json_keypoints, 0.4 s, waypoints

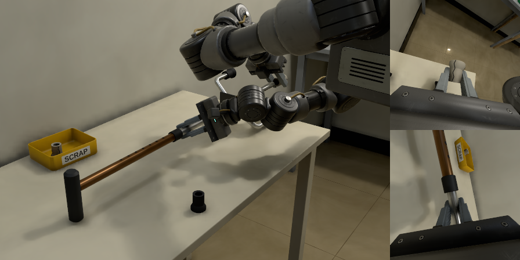R 517 224 74, 75 46 -47, 50 8 86, 18. L 481 -152 133, -11 -64 -76, -95 -14 26, 26. Base. Camera -341 1004 607, 66 -63 -42, -69 -72 0
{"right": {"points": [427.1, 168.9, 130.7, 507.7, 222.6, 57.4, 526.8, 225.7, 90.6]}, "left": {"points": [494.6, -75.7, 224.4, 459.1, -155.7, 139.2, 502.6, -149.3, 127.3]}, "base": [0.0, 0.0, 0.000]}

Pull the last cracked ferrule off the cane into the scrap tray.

{"right": {"points": [426.2, 168.1, 132.6, 511.5, 222.8, 67.5, 521.4, 224.4, 84.9]}, "left": {"points": [521.5, -56.5, 268.8, 502.3, -128.2, 174.0, 521.7, -125.6, 170.1]}}
